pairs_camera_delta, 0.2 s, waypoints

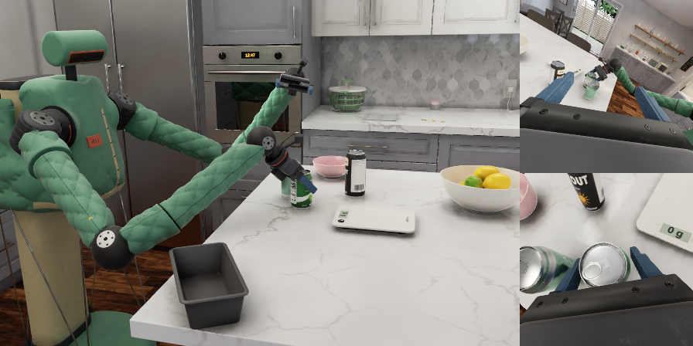R 139 36 1584, 64 61 46, 40 24 -88, 82. L 126 -310 1893, -5 35 -94, -98 -20 -2, 110. Camera 552, -2 -96 -28

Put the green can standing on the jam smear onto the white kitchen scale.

R: position x=+0 y=+0 z=+0 grip=-5 | L: position x=+0 y=+0 z=-1 rotation rx=+0.0 ry=+0.0 rz=-0.1
